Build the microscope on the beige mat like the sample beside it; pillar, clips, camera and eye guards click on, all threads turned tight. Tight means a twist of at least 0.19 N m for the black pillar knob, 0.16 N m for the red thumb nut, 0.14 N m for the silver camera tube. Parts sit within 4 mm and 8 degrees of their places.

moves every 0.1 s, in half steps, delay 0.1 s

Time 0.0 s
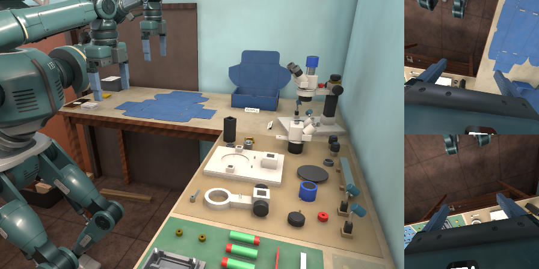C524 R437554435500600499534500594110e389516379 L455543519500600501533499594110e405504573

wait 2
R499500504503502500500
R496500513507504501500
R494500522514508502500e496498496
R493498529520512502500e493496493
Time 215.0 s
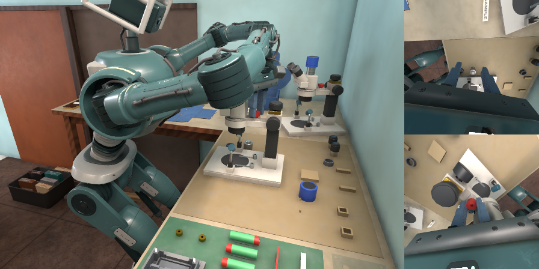C524 R538573443501600502409502458023e510530373 L547574501500600500584500446046e516529568

R500506500497614503500e493476505
R500506500497614503500
R500506500499616504500
R500506500499614504500e492478503
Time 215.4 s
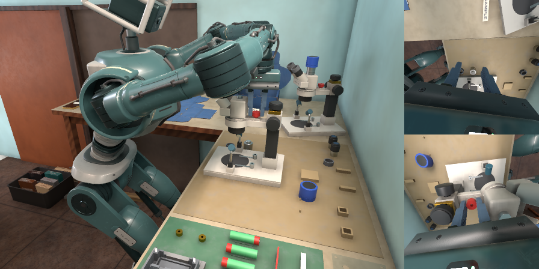C524 R538573443501600502408501538023e508525373 L547574501500600500584500446046e516528568

R500506500499616504500
R501506499499616504500
R501506499500614503500e489476506
R501506499499614501500
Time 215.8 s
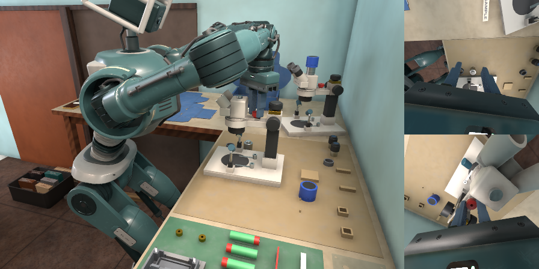C524 R538573443500600502467499594023e506520374 L547574501500600500584500446046e516529568

R501506499499616501500
R501504499497616503500e488472511
R501504499497616503500
R501504499496616502500
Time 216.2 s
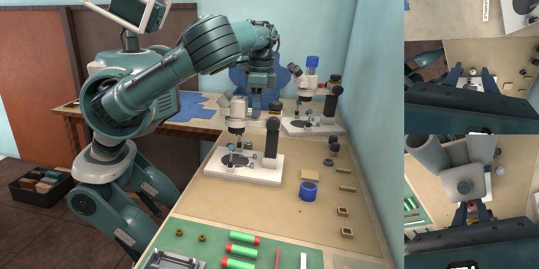C524 R538573444500600502548498588023e503515376 L547574501500600500584500446046e516529568

R501504499496606502500e488470513
R501504499499568501500
R500504497499526501500
hold
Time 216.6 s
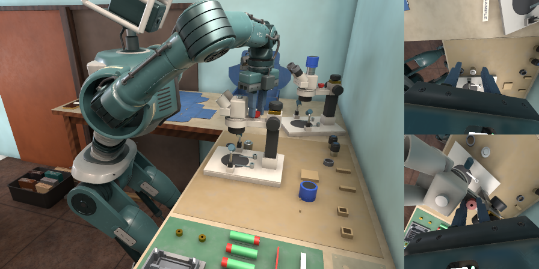C524 R538573444500600502584499554023e501511377 L547574501500600500584500446046e516528568

hold
R501504499499502501510
R501504499499502501506
hold
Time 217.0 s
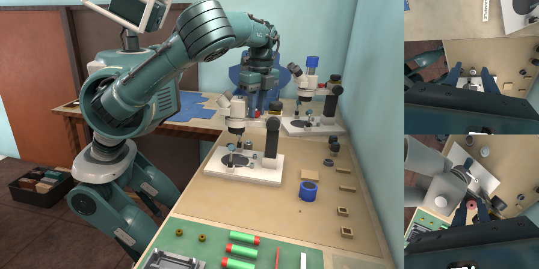C524 R538574443500600502585499553032e501511377 L547574501500600500584500446046e516528568

hold
R500498500499492501500
R500492500500452500500
R500488500501410499500e507516493
